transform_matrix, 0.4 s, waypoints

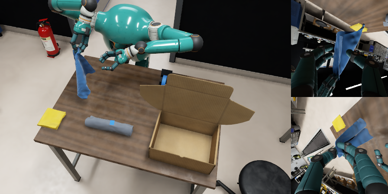R 540 -86 373, 53 -23 -82, -70 44 -57, 0, tips 0 -5 145, 12 1 145, -12 5 148. L 474 9 235, 38 -84 -38, 86 47 -19, 33, tips 0 26 146, 12 -24 146, -12 -25 146. Base. Camera 1321 470 1184, -58 -15 -80, -25 97 1
right matrix: -0.485 -0.695 0.531 0.540 -0.871 0.435 -0.227 -0.086 -0.073 -0.572 -0.817 0.373; gripper: 0.000; thumb: 0.000 -0.005 0.145; index: 0.012 0.001 0.145; middle: -0.012 0.005 0.148
left matrix: -0.340 0.860 0.381 0.474 0.255 0.474 -0.843 0.009 -0.905 -0.189 -0.381 0.235; gripper: 0.033; thumb: 0.000 0.026 0.146; index: 0.012 -0.024 0.146; middle: -0.012 -0.025 0.146
base: 0.000 0.000 0.000

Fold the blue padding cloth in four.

right matrix: -0.496 -0.689 0.527 0.542 -0.865 0.445 -0.233 -0.087 -0.074 -0.572 -0.817 0.373; thumb: 0.000 0.021 0.129; index: 0.012 -0.017 0.135; middle: -0.012 -0.021 0.134
left matrix: -0.343 0.857 0.384 0.473 0.250 0.477 -0.842 0.008 -0.906 -0.193 -0.378 0.236; thumb: 0.000 0.026 0.145; index: 0.012 -0.025 0.146
